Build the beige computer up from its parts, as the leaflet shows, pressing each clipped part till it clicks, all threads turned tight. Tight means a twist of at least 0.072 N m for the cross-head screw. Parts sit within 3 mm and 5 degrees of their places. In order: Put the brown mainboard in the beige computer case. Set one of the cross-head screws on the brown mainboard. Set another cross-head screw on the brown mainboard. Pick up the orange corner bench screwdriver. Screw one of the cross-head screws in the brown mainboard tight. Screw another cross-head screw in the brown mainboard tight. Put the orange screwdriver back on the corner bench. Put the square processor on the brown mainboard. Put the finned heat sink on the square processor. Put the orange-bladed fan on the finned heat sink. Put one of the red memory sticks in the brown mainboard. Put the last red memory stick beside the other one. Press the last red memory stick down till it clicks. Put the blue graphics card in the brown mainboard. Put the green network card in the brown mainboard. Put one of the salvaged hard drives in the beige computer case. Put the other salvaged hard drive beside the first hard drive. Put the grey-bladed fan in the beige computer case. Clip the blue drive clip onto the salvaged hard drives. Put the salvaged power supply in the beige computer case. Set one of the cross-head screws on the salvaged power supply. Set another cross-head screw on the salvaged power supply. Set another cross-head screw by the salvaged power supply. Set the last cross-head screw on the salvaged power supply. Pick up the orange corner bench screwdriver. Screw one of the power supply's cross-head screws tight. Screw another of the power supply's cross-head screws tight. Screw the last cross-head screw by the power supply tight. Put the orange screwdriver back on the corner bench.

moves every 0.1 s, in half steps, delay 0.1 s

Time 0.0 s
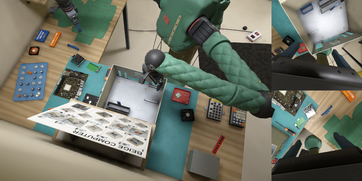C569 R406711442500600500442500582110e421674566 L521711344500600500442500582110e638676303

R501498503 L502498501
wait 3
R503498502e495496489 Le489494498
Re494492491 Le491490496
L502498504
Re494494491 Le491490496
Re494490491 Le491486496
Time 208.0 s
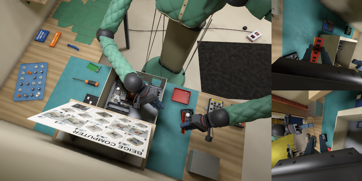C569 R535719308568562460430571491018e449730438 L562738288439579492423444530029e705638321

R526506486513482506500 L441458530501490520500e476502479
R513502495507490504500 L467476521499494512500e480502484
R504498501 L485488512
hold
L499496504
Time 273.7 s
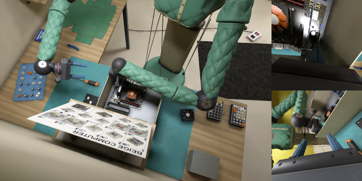C569 R427721365592540508470580448069e397687486 L468764371483598504406483530000e594717321

L500496500
L500500500
L502502501
hold
hold
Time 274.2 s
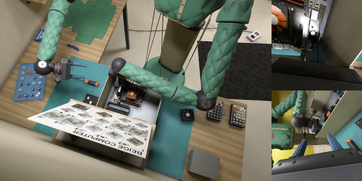C569 R427721365592540508470580448069e397687486 L467764371483599504406483530000e593717321

L503496499
L503494499
L504494501
hold
L506500499
L506502499
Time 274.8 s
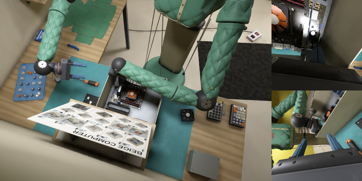C569 R427721365592540508470580448069e397687486 L468764371483598504406483530000e594717321

L503502499
hold
hold
hold
L492500504502500508500
L484500509503500514500
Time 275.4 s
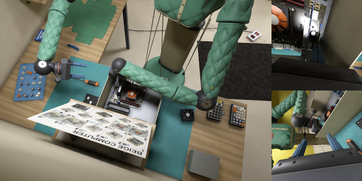C569 R427721365592540508470580448069e397687486 L468764371483599505406483530000e594717321

L488502507502500511500
L496504502
L502504501501500503500
L503502502
L504500501
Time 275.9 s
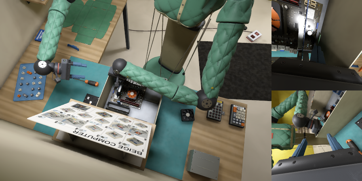C569 R427721365592540508470580448069e397687486 L465765372477597506407476529000e595719323

hold
L504496501
L502492501
L502492501
hold
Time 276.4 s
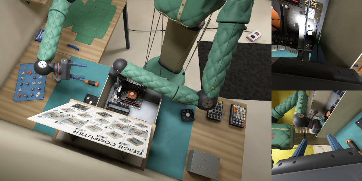C569 R427721365592540508470580448069e397687486 L465765372476597506408476529000e596719323

hold
hold
L503494499
L503492499
L502490501
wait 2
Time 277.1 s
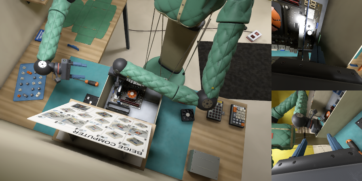C569 R427721365592540508470580448069e397687486 L465764372476597506408476529000e595719322

L504498501
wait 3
L503502499
L502506501
L502508501
L502508501
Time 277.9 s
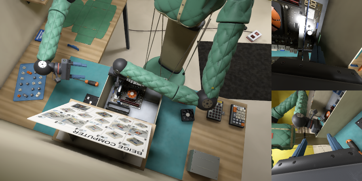C569 R427721365592540508470580448069e397687486 L465765372477597506408476529000e596719323

L504508501
L504510501e493498500
hold
hold
L506504499
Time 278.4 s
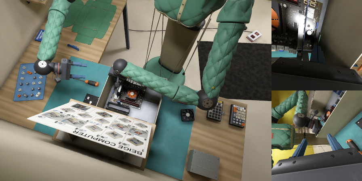C569 R427721365591540508470580448069e397687486 L465766372476597507408475529000e596719322

L506498499
hold
hold
hold
hold
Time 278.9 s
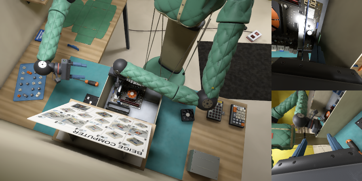C569 R427721365592540508470580448069e397687486 L465765372476597506408475529000e596719322

L504496501
L503494499
L502492501
L502492501
hold
hold
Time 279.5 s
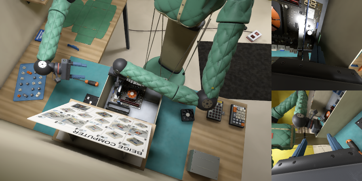C569 R427721365592540508470580448069e397687486 L465765372476597506408476529000e595719322

hold
L503490499
L503482499
L504478501
L507478500499500497500
L514476497497498491500
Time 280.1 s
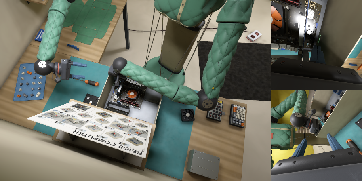C569 R427721365592540508470580448069e397687486 L466762372477597506408476529000e595718322

L517474497496498488500
L512480496
hold
hold
hold
hold
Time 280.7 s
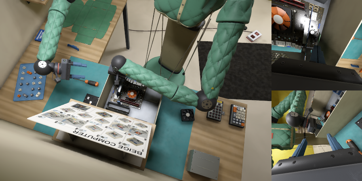C569 R427721365592540508470580448069e397687486 L468758371482598504406482529000e593715320

L503498502
L503500502
hold
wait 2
L503512502498502499500
L503524502
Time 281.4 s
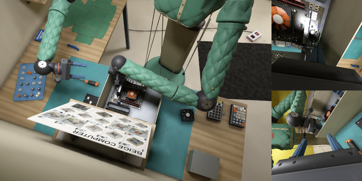C569 R427721365592540508470580448069e397687486 L468758371483598504406482529000e593716320

L503526502
L503518499e493500503
L503512499
L503508499
hold
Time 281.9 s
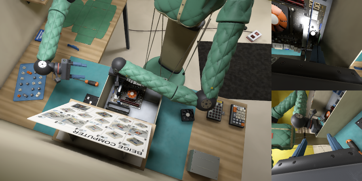C569 R427721365592540508470580448069e397687486 L468764371483598504406483530000e593717321

hold
L503500502
L503496502
L503494502
hold
L503498502
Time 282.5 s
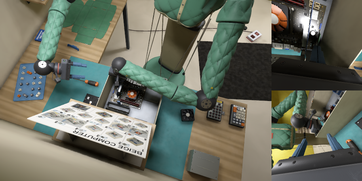C569 R427721365592539508470580449069e397687486 L468764371483599503406483530000e593717321

L503502502
hold
L503502499
hold
hold
L503498499
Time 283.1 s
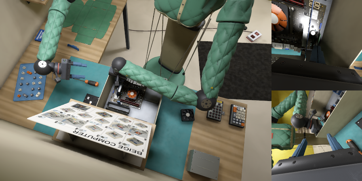C569 R427721365592540508470580448069e397687486 L468764372483598504406483530000e593717321

L503494499
hold
hold
L504500501
L504502501
L503502499
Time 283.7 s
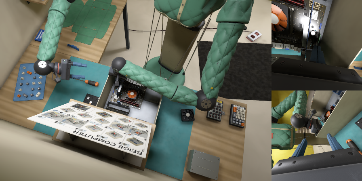C569 R427721365592540508470580448069e397687486 L468764371483599504406483530000e594717321

hold
hold
L503498499
L503494499
L502494501
hold
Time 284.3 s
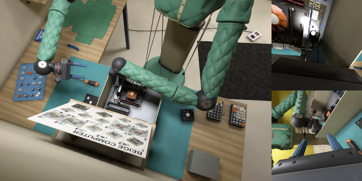C569 R427721365592540508470580448069e397687486 L468764371483599504406483530000e594717321

L502500501
L503502499
L504502501
hold
hold
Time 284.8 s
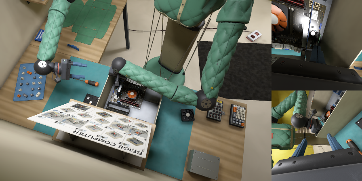C569 R427721365591540508470580448069e397687486 L468764371483598504406483530000e594717321

L502498501
L502494501
hold
hold
L502500501
L502502501
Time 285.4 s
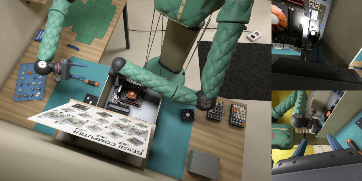C569 R427721365592540508470580448069e397687486 L467764371483599504406483530000e593717321

L504502501
hold
hold
hold
L502498501
L502494501
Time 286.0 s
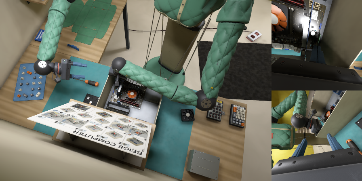C569 R427721365592540508470580448069e397687486 L468764371483598504406483530000e594717321

hold
hold
L504500501
L504502501
L503502502
L502502501
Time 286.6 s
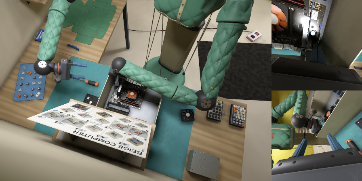C569 R427721365591540508470580448069e397687486 L468764371483598504406483530000e594717322

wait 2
L503498499
L503494499
L504494501
L506496499
L506500499
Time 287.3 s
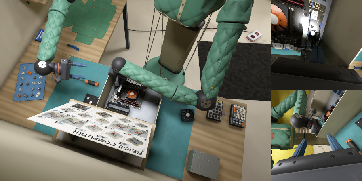C569 R427721365592539508470580449069e397687486 L467764371483599504406483530000e593717321

L504502501
hold
hold
L502498501
L502494501
L503494502
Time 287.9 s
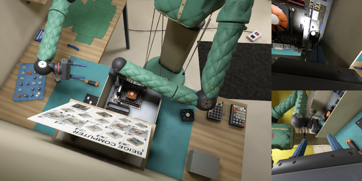C569 R427721365592540508470580448069e397687486 L468764371483598503406483530000e594717322

hold
L503500502
L502504501
hold
hold
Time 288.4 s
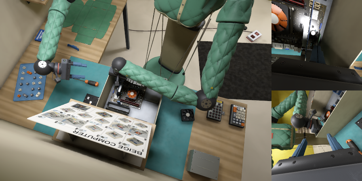C569 R427721365592540508470580448069e397687486 L468764371483598504406483530000e594717322

hold
L504498501
L504494501
Le491492496
L503496499
L503500499
